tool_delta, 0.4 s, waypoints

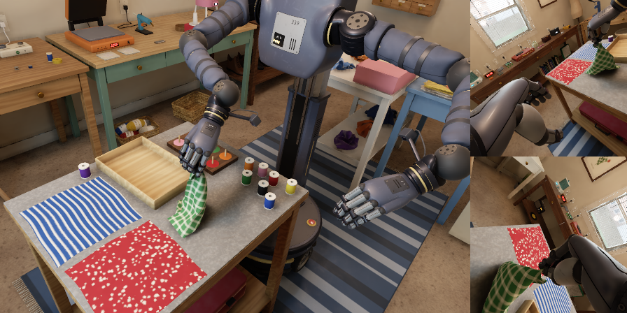R -65 561 691, -34 93 -12, -16 -18 -97, 0, tips 14 45 124, 26 49 125, 3 45 125, -12 47 122, -28 49 109. L 301 524 534, -34 93 14, 89 26 38, 63, tips 15 -8 124, 21 -85 126, 4 -85 125, -13 -85 122, -28 -88 109. Base. Camera 1525, 4 59 81, 100 -7 0

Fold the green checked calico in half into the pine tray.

R537488507500500500501t504521491i494487494m501495497l500499500 Lt500500500i500500500m500500500r500500500l500501500 B500500500
